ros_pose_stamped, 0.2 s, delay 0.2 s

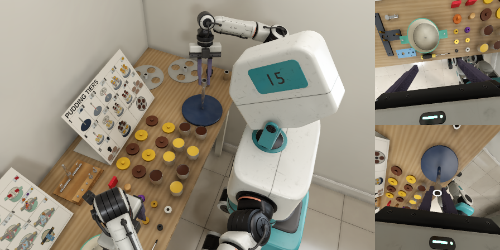R 391 -344 200, -14 31 -94, -91 -41 0, 26. L 346 380 262, 0 0 -100, 0 -100 0, 128. Base. Camera 110 541 1123, 22 -55 -80, -92 -38 1
right_pose: {position: {x: 0.3913, y: -0.3438, z: 0.1995}, orientation: {x: -0.827, y: 0.534, z: 0.146, w: 0.094}}
right_gripper: {position: 0.0258}
left_pose: {position: {x: 0.3460, y: 0.3797, z: 0.2615}, orientation: {x: 1.000, y: 0.000, z: 0.000, w: 0.000}}
left_gripper: {position: 0.1280}
base: {forward: 0.0000, left: 0.0000, turn_left: 0.000}

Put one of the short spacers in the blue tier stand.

right_pose: {position: {x: 0.3909, y: -0.3441, z: 0.1656}, orientation: {x: -0.827, y: 0.535, z: 0.146, w: 0.094}}
right_gripper: {position: 0.0000}
left_pose: {position: {x: 0.3460, y: 0.3795, z: 0.2616}, orientation: {x: 1.000, y: 0.000, z: 0.000, w: 0.000}}
